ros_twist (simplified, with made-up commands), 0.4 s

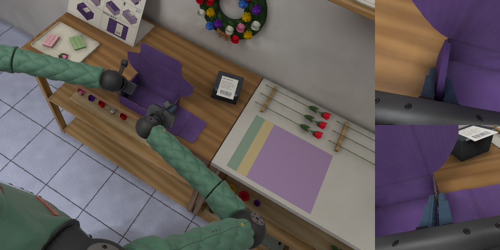R 776 -44 858, 89 -5 -46, -5 -100 0, 6. L 798 175 828, 59 -3 -80, -5 -100 0, 10. Base. Camera 83 -366 1987, 49 17 -85, 47 -88 10

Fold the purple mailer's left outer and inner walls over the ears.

right_twist: {linear: {x: -0.008, y: 0.002, z: 0.049}, angular: {x: 0.00, y: 0.00, z: 0.00}}
right_gripper: {position: 0.024}
left_twist: {linear: {x: 0.002, y: 0.001, z: 0.019}, angular: {x: 0.00, y: 0.00, z: 0.00}}
left_gripper: {position: 0.000}
cmd_vel: {linear: {x: 0.000, y: 0.000}, angular: {z: 0.000}}
